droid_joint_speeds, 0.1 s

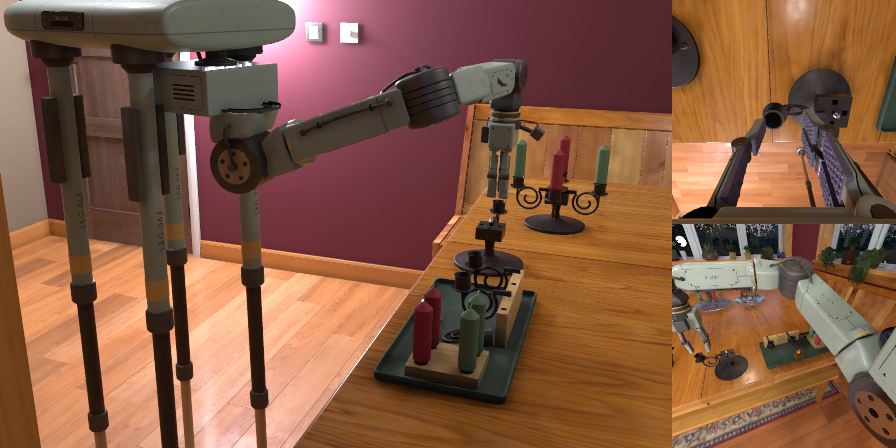R joints -13 111 -94 81 -68 89 82, 553 474 930, 0 0 -100, 20 -98 0, 46. Torso joints 618. Base. Camera 1090 -987 1324, -53 79 -30, 83 56 0

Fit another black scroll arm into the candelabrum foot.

[0.49, -0.12, 0.39, 0.45, -0.17, 0.16, 0.70, 0.61, -0.005, 0.000, 0.000, 0.00]
